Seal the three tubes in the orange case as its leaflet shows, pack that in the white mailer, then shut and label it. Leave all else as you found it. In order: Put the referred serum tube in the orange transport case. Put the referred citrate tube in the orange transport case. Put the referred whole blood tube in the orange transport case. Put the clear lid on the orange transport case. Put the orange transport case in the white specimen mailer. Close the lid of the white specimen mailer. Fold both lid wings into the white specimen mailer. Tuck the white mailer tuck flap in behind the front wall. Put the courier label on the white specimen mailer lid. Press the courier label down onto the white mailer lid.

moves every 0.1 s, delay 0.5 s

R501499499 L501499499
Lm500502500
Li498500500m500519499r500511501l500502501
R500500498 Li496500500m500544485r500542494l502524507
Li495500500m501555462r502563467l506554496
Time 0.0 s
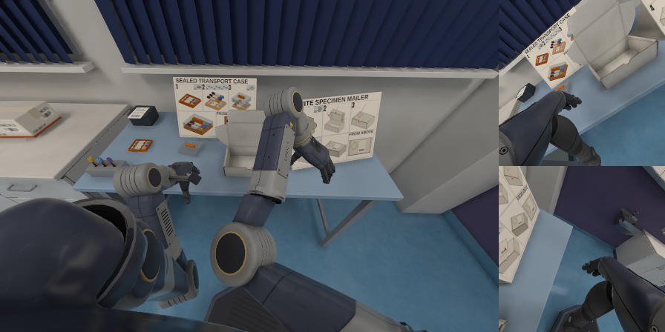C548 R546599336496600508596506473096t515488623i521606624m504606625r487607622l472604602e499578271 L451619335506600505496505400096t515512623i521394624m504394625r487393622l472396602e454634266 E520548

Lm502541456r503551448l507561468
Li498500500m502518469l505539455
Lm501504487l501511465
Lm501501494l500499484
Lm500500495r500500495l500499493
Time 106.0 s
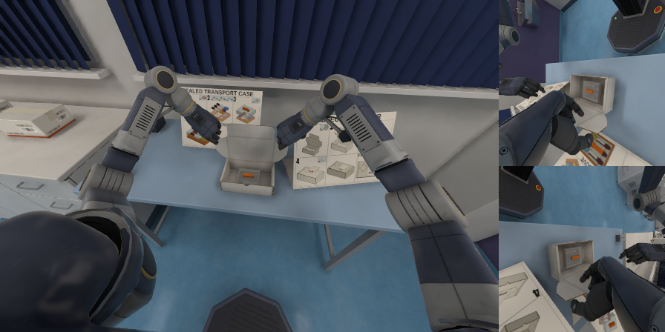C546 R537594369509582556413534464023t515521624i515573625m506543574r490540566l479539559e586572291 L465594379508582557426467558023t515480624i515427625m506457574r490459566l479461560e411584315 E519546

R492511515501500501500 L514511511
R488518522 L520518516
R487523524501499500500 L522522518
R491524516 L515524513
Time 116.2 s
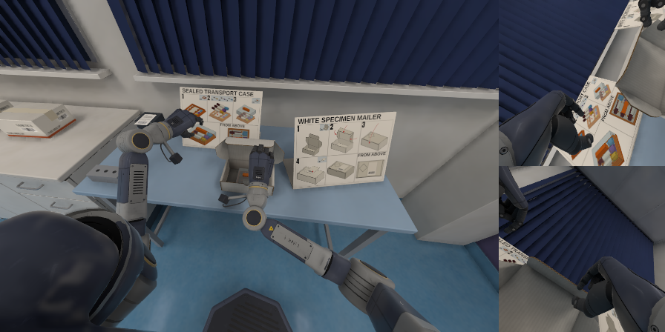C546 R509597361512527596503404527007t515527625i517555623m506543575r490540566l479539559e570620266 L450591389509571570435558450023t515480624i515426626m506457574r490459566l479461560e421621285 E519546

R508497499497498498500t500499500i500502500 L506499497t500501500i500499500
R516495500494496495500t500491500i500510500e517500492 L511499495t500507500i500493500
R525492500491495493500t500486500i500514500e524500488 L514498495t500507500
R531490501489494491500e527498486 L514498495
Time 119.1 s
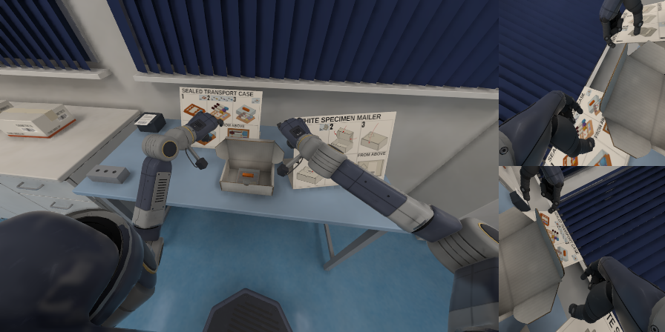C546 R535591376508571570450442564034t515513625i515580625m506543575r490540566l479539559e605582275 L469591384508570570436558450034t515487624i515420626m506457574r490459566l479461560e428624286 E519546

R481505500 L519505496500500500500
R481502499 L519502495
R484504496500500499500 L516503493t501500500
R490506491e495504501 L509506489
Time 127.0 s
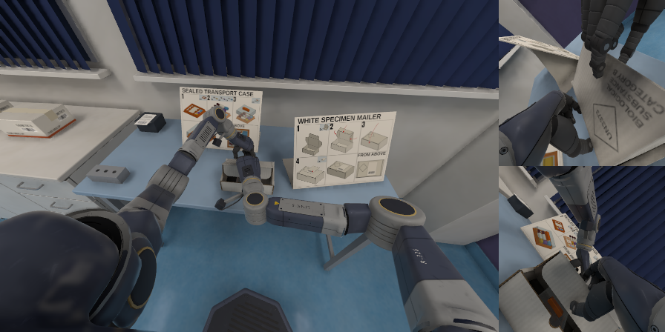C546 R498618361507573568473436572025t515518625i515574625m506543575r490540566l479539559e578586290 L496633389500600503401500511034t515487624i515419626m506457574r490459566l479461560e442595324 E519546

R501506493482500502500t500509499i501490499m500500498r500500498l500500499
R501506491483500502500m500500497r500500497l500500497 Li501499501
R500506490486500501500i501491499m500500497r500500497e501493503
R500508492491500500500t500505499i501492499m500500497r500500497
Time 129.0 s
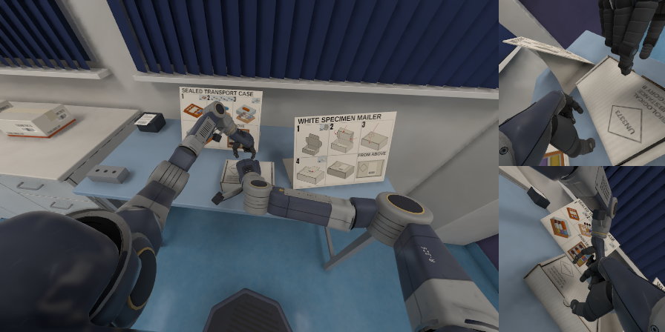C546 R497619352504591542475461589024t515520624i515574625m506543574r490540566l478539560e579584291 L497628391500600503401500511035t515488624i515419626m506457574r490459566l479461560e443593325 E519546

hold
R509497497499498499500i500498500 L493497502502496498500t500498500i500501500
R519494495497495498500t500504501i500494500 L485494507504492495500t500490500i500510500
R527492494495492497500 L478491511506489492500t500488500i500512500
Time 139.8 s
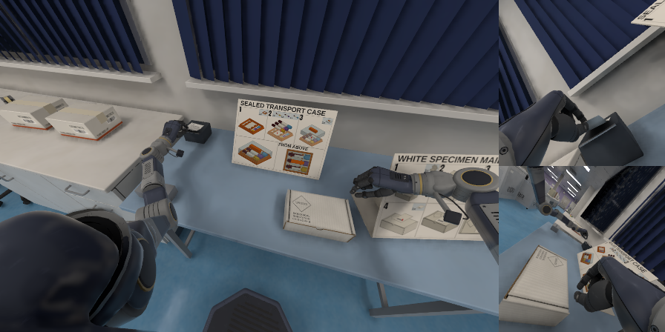C546 R589613329463591520420458543000t515537624i516556625m506543574r490540566l479539559e622588235 L421618431523554581486584448000t515457624i516447625m506457572r490460563l479461557e433613307 E519546

L538482465490503505500
L537483465490503504500m500500497l500499498
L537483465489503504500m500499498r499499499
L538483465489504505500
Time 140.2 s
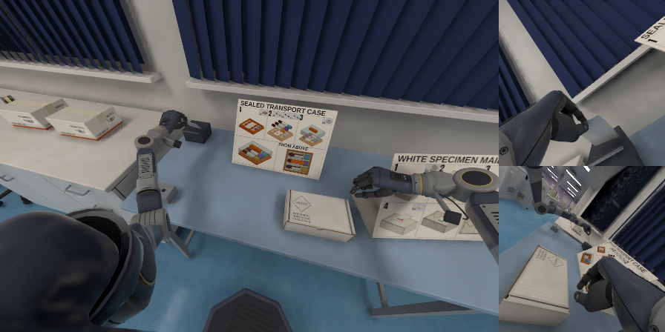C546 R589614329463591520420458543000t515537624i516556625m506543574r490540566l479539559e622589235 L427605425522560577482580443000t515457624i516447625m506456568r491460560l479460554e430617300 E519546

L537484465489504505500
L537483465489503505500m500499499r500499499l500499499
L538484466490503505500
L539485467492503504500
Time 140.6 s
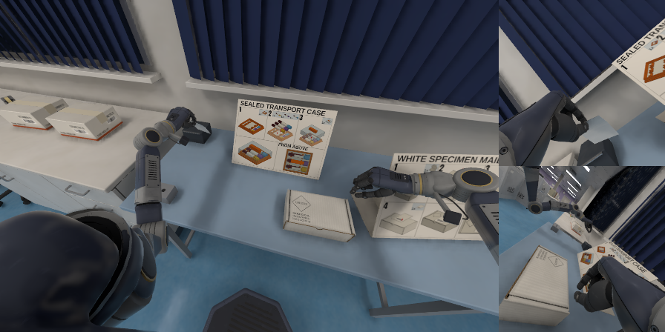C546 R589614329463591520420458543000t515537624i516556625m506543574r490540566l479539559e622589235 L443597409520572567474569433000t515457624i516447625m506456565r491459557l479459552e430621294 E519546

L541487468494503503500e503492515
L543489469496502502500e506492514
L544492470
L544493470
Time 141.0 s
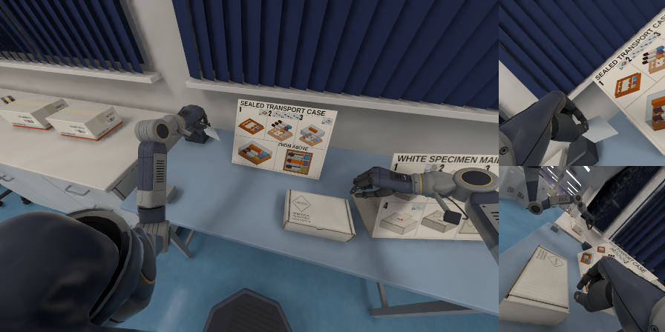C546 R589614329463591520420458543000t515537624i516556625m506543574r490540566l479539559e622589235 L459591394516583554466556424000t515457624i516447625m506455563r490458556l478459551e431620297 E519546

L545494471
L545494472500500500500
L545496472501500500500
L545497471502500499500e523494512
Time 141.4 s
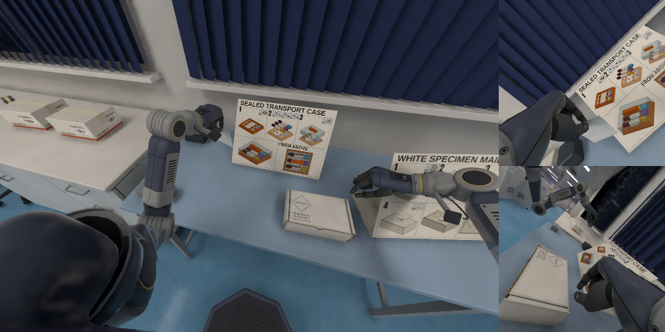C546 R589614329463591520420458543000t515537624i516556625m506543574r490540566l479539559e622588235 L477585380513588546461547421000t515457624i516447625m507454563r490457556l478458551e433617302 E519546

L544500470503499498500e523497507
L543504470505498498500e525502500
L542510469508498497500e523509491
L540514468510497495500e519514484
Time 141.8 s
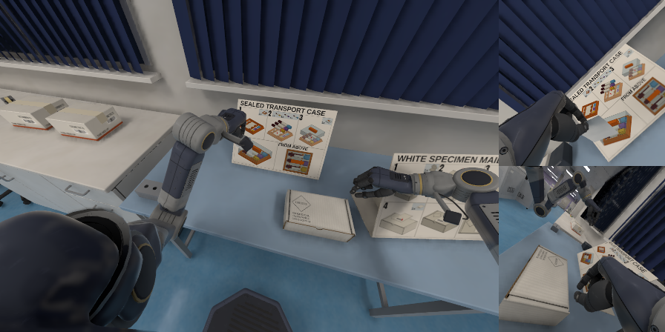C546 R589614329463591520420458543000t515537624i516556625m506543574r490540566l479539559e622589235 L497583367513588545461547421000t515457624i516447625m507454563r490457556l478458551e442616307 E519546

L539517468511497494500e516515480
L539519469511497494500e516513481
L539520469512496495500e517509484
L538520468512496495500e519505488
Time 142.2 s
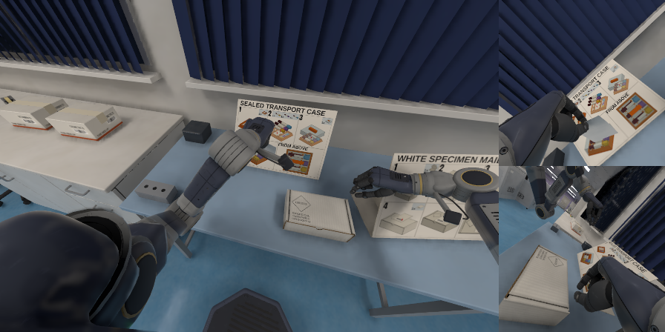C546 R589614329463591520420458543000t515537624i516556625m506543574r490540566l479539559e622589235 L516583355514585550463551423000t515457624i516447625m507454563r490457556l478458551e452615310 E519546

L538520468512496494500e522502492
L538520469512497494500e527499494
L539519469512497494500e532495494
L537519470511497494500e535493493
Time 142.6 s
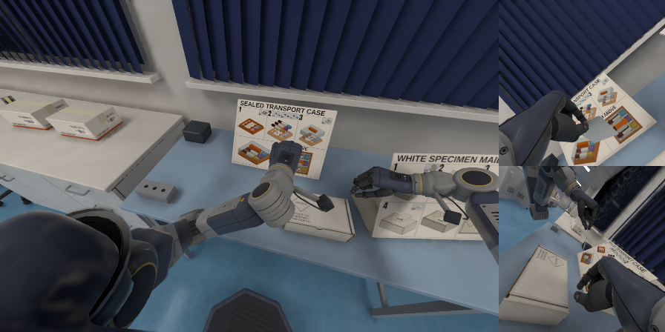C546 R589614329463591520420458543000t515537624i516556625m506543574r490540566l479539559e622589235 L535590341518575563471566430000t515457624i516447625m507454563r490457556l478458551e460621303 E519546

L528514477509497495500
L517509485506498497500
L508504492
L502502497501500499500
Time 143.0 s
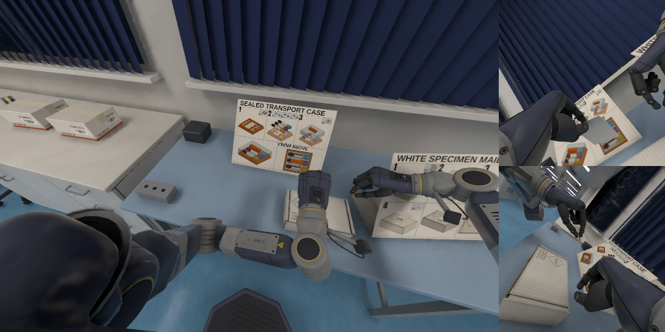C546 R589614329463591520420458543000t515537624i516556625m506543574r490540566l479539559e622589236 L552599328519561577481579442000t515457624i516447625m507454563r490457556l478458551e470622298 E519546

L500500499
hold
hold
hold
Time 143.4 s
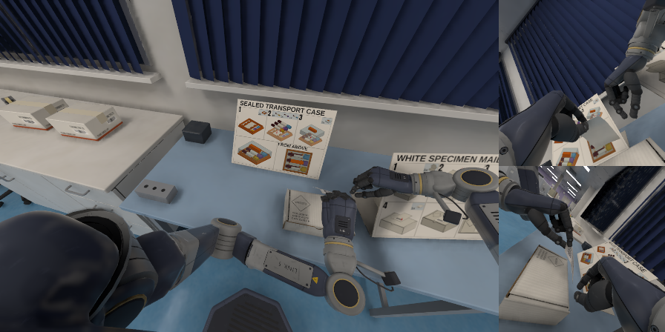C546 R589614329463591520420458543000t515537624i516556625m506543574r490540566l479539559e622588236 L565605318519548586489588453000t515457624i516447625m507454563r490457556l478458551e482619295 E519546

hold
hold
L498500500
hold
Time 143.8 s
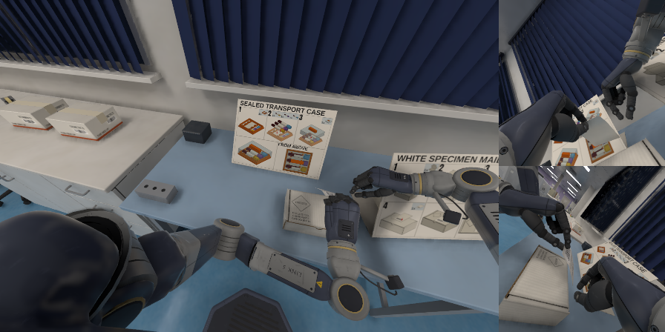C546 R589614329463591520420458543000t515537624i516556625m506543574r490540566l479539559e622588236 L566605317520547586490588454000t515457624i516447625m507454563r490457556l478458551e483619295 E519546

L498500500
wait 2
L498503499500499500500
L498508498500498500500
L498512498500498500500
L498515498500498500500
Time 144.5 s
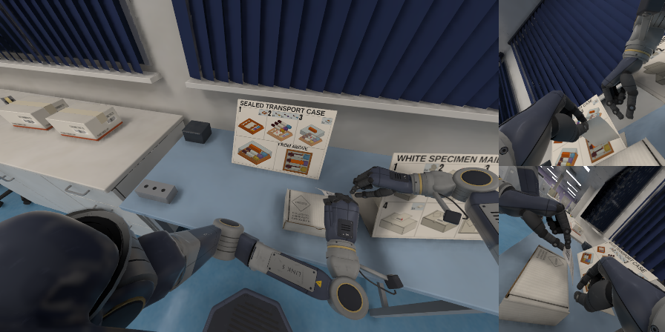C546 R589614329463591520420458543000t515537624i516556625m506543574r490540566l479539559e622589236 L566605318520547586490588454000t515457624i516447625m507454563r490457556l478458551e483619295 E519546

L498516496
R497500500 L498515493
R489502501 L497514492
R479506503e498503503 L497515491e496507488
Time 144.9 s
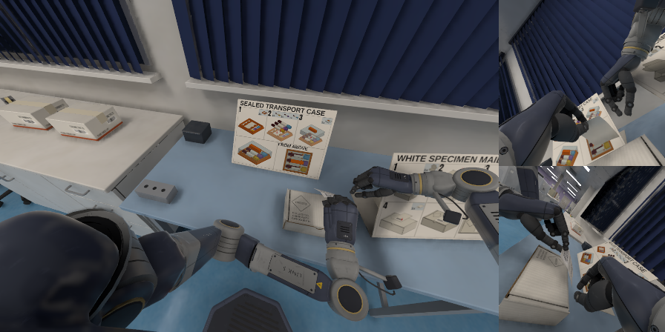C546 R589614329463591520420458543000t515537624i516556625m506543574r490540566l479539559e622589236 L566608317518547586490588454000t515457624i516447625m507454563r490457556l478458551e483620294 E519546

R468510506e496505506 L497515492e496507487
R462513507501499500500e494509508 L497515493e498505492
R462515507e493511509 L498511494
R468517506 L498508496
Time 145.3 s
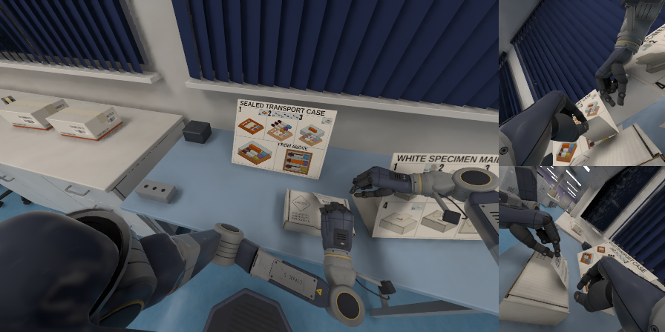C546 R588614329463591520420458543000t515537624i516556625m506543574r490540566l479539559e622589236 L565615315517547587491588454000t515457624i516447625m507454563r490457556l478458551e483621292 E519546

R480518503500500500500
R492518500
R499513499 L499499499
R500509499
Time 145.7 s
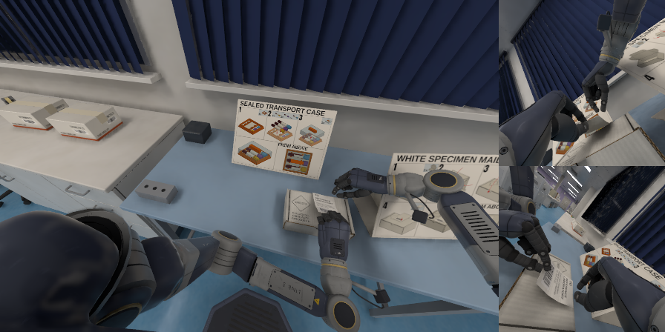C546 R575619332462591520420458542000t515537624i516556625m506543574r490540566l479539559e620591238 L564622312517547587491588454000t515457624i516447625m507454563r490457556l478458551e481624288 E519546

R499508499t500498501
R498508500
Rt500493502
R497507500t499490503
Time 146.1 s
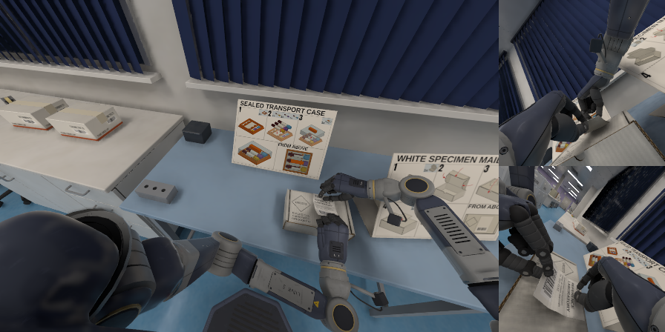C546 R568627333462590520420457542000t515538624i516556625m506543574r490540566l479539559e617596240 L564623312517547587491588454000t515457624i516447625m507454563r490457556l478458551e481624287 E519546

Rt499489503
Rt499487504
Rt499486504 Lt502490497i502510497
Rt499485504 Lt501497499i501503499
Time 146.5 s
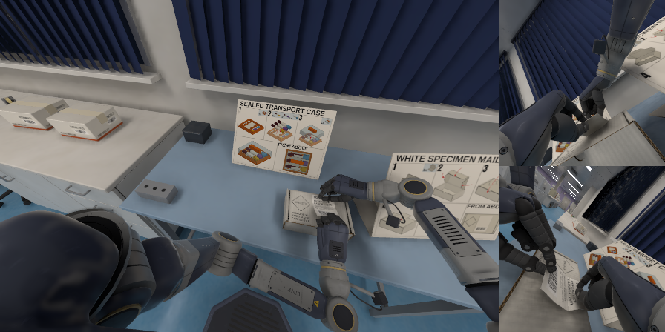C546 R568628334462590520420457542000t516544622i516557625m506543574r490540566l479539559e617597240 L564623312517547587491588454000t515457624i516447625m507454563r490457556l478458551e481624288 E519546

Rt499484504 Lt500501500i500499500
Rt499483504 Lt500502500i500498500
Rt499482505 Lt500503500i499497500
Rt498481505 Lt500504500i499495500
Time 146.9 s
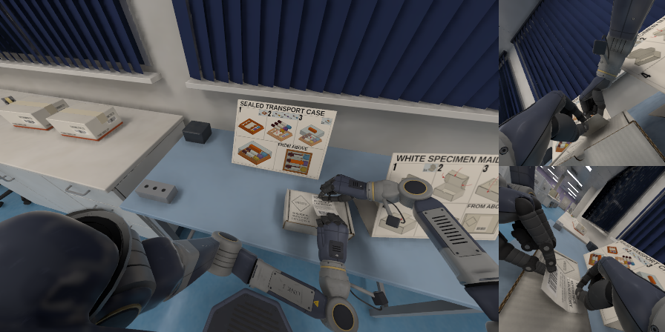C546 R568628334462590520420457542000t516544622i516557625m506543574r490540566l479539559e617598240 L564623312517547587491588454000t515457624i516447625m507454563r490457556l478458551e481624288 E519546

Rt498480505 Lt500508500i499495500m500502504r500500503l500502504
Rt498479504 Lt499508500m500501504r500501504l500501503
Rt498478504 Lt499508499m500500506r500502507l501502506
Rt498477503 Li500499500m500500503r500501504l500500503
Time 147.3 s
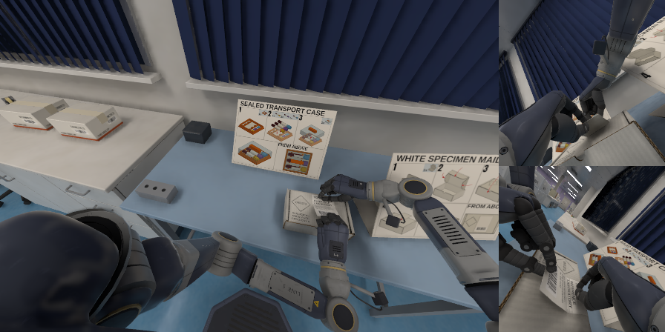C546 R568628334462590520420457542000t516543622i516557625m506543574r490540566l479539559e617598240 L564623312517547587491588454000t515459624i517445625m507455563r490457556l478458551e481624288 E519546

Rt498476503 Li500499500m500502505r500500504l500500503
Rt498475503 L499499499496500501500t499500500m500501505r500500502l500500502
R499508499t498475504 L499499499491500502500m500500505r500500502
Rt498475504 L499498499486500503500t499498500m500500502r500500502
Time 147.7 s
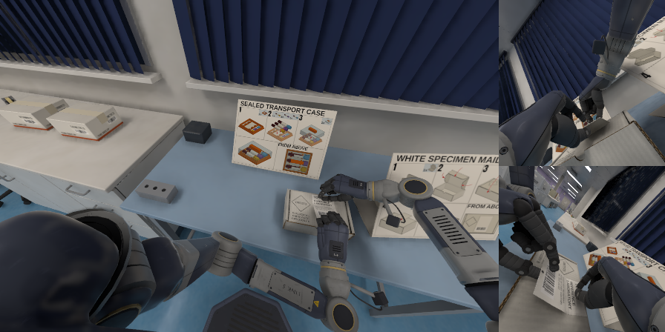C546 R568628334462590520420457542000t515542624i516557625m506543574r490540566l479539559e617597240 L565623312517547587491588454005t515468624i516440625m507456566r490458559l478459554e481624288 E519546

Rt498474504 L499498499483500503500t499498500m500500501r500500502l501500501
L499498499482500503500t499497500r500501501
Rt498474504 L499498499481500503500r500501501
Rt498473504 L499498499481501504500l500501501
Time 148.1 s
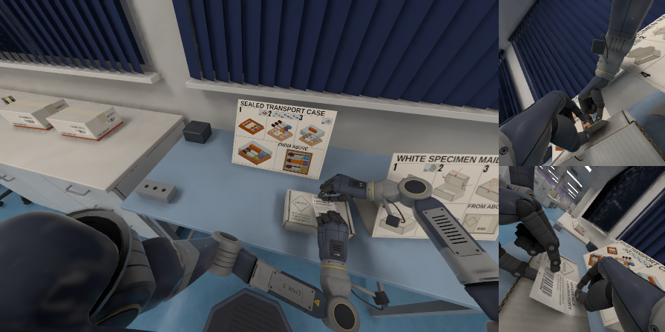C546 R568628334462590520420457542000t515540623i516556625m506543574r490540566l479539559e617598240 L565623312516551585490586450008t515471624i516439625m507457572r490459564l478460558e482624287 E519546

L499498498482501504500
L498499496484500503500
L497500493486500503500
L494499489489502502500
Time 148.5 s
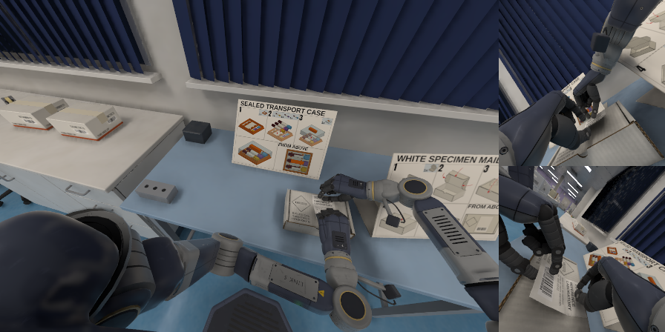C546 R568628334462590520420457542000t515540623i516556625m506543574r490540566l479539559e617597240 L564624312513571569487571431005t515468624i516439625m507457574r490460566l479460559e483624287 E519546

L490500486492505501500
Rt498472504 L482501485496511501500
L477501485499516501500
Rt499473504 L479501487500514500500e467514493
